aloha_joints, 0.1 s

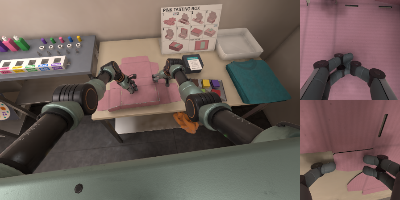R joints 41 -4 35 7 -56 -93, 677 -156 7, 34 17 -92, -6 99 16, 48, tips 0 -34 130, 12 31 130, -12 31 131. L joints 54 -10 9 23 -61 -3, 610 25 16, 2 -44 -90, -100 0 -2, 0, tips 0 -4 140, 12 -2 144, -12 5 137. Torso joints 804. Base. Camera 114 -11 748, 49 -6 -87, -13 -99 0
[0.944, -0.173, 0.157, 0.396, -1.062, -0.058, 0.00, 0.000, -0.004, 0.140, 0.012, -0.002, 0.144, -0.012, 0.005, 0.137, 0.708, -0.072, 0.613, 0.125, -0.970, -1.618, 0.38, 0.000, -0.034, 0.130, 0.012, 0.031, 0.130, -0.012, 0.031, 0.131, 0.804, 0.000, 0.000, 0.000]

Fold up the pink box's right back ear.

[0.933, -0.169, 0.146, 0.389, -1.063, -0.058, 0.00, 0.000, -0.021, 0.128, 0.012, 0.015, 0.135, -0.012, 0.013, 0.137, 0.700, -0.078, 0.664, 0.122, -1.016, -1.608, 0.36, 0.000, -0.031, 0.129, 0.012, 0.031, 0.130, -0.012, 0.031, 0.131, 0.802, 0.000, 0.000, 0.000]
